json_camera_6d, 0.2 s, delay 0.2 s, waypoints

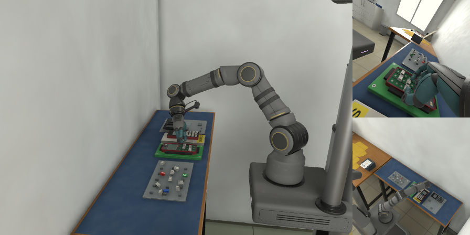R 32 101 1179, 24 96 17, -25 23 -94, 11, tips 14 23 90, 14 56 91, 5 36 62. Base. Camera 538, 0 -94 -35
{"arm": {"position": [0.032, 0.101, 1.179], "rotation": [0.937, -0.186, -0.295, -0.251, 0.228, -0.941], "gripper": 0.011, "thumb": [0.014, 0.023, 0.090], "index": [0.014, 0.056, 0.091], "middle": [0.005, 0.036, 0.062]}, "base": [0.000, 0.000, 0.000]}

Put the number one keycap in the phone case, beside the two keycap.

{"arm": {"position": [-0.019, 0.114, 1.122], "rotation": [0.912, -0.161, -0.378, -0.326, 0.276, -0.904], "gripper": 0.011, "thumb": [0.014, 0.022, 0.090], "index": [0.014, 0.055, 0.092], "middle": [0.005, 0.036, 0.061]}, "base": [0.000, 0.001, 0.001]}
